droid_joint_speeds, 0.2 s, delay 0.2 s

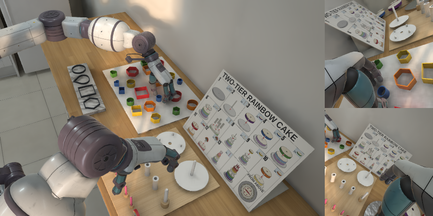R joints 131 100 -59 114 -85 87 -165, 518 -584 1127, 0 0 -100, 100 0 0, 119, tips 21 -14 152, 30 130 154, 6 130 155. L joints 127 18 -88 73 103 -55 -21, 865 -143 896, 2 -4 -100, -31 95 -4, 42, tips 21 -27 153, 34 -89 155, 9 -89 154. Torso joints 283. Base. Camera 339 -887 1711, 42 58 -70, 84 -54 6

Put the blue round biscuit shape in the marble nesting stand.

[0.00, 0.00, 0.00, -0.01, 0.00, 0.00, 0.00, 0.00, 0.000, 0.000, 0.000, 0.000, 0.000, 0.000, 0.000, 0.000, 0.000, -0.04, 0.00, 0.00, -0.01, -0.02, 0.02, -0.01, 0.65, 0.000, 0.000, 0.000, 0.000, 0.000, 0.000, 0.000, 0.000, 0.000, 0.000, 0.000, 0.000, 0.00]
